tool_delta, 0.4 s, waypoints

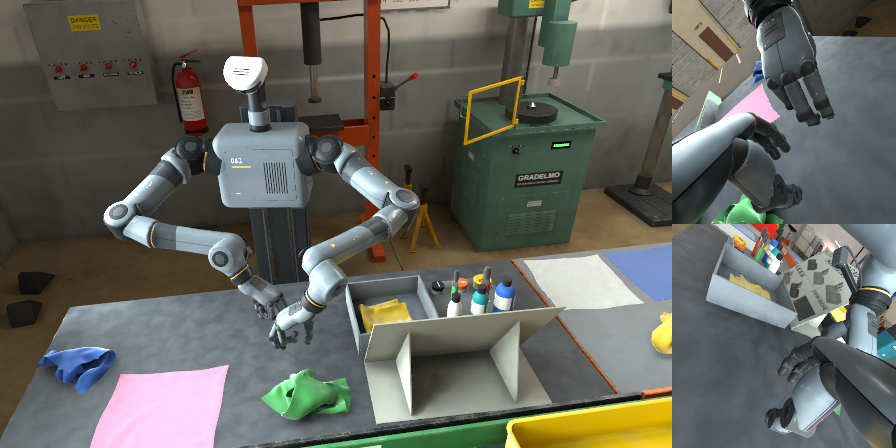R -208 889 1036, 4 100 -3, 90 -4 -43, 46, tips 17 15 123, 26 78 124, 6 78 124, -13 41 67. L -139 887 939, 3 100 -1, 100 -3 6, 46, tips 16 -15 123, 26 -78 124, 6 -78 124, -13 -40 67. Base. Camera 1782, -2 50 87, 100 4 0

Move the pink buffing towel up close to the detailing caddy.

R435399484504499530501t500500500i500500500m500500500r500500500 L482471490502501456501t500500500i500500500m500499500r500500500
